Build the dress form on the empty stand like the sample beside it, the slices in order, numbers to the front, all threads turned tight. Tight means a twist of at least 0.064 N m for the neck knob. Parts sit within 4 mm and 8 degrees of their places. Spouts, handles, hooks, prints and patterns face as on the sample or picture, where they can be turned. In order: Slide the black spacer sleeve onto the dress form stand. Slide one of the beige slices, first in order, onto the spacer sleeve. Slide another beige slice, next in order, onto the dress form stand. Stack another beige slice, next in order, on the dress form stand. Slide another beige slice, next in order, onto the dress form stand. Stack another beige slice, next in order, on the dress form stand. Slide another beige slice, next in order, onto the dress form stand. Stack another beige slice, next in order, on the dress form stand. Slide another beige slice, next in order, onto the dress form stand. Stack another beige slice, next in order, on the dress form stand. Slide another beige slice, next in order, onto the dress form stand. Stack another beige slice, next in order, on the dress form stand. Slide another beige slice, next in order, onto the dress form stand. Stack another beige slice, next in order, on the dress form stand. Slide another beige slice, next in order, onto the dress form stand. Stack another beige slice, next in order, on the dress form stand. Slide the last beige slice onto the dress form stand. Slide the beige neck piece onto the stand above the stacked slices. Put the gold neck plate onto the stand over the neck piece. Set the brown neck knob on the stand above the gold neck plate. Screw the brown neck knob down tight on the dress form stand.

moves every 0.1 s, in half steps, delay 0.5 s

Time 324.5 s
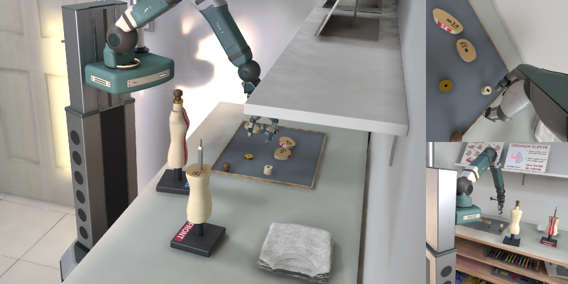C525 R551686664468594491595531489029t515516624i515577625m507543574e485562691

R532546569
R524546553503498501500
R514540531
R506530515
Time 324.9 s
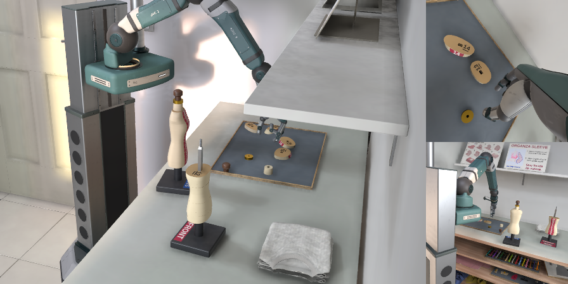C525 R560693684464593504592536483029t515516624i515577625m507543574e494570699

R501516504
hold
hold
hold
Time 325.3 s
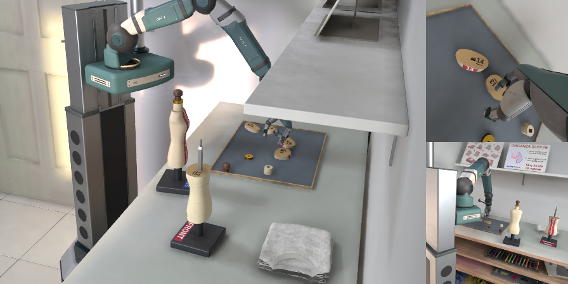C525 R566702695462592507591538483029t515516624i515577625m507543574e499577703

R499500513500498500500
R496500525500496500500
R496500529500494500500
R496502525499494498500
R499510515
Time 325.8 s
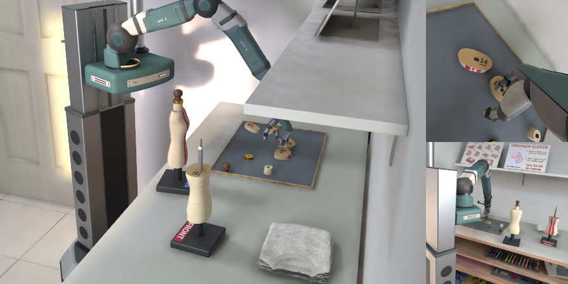C525 R566705696463593507591538483029t515516624i515577625m507543574e500580704

R498518507
R499520503
R502518499
R505510496
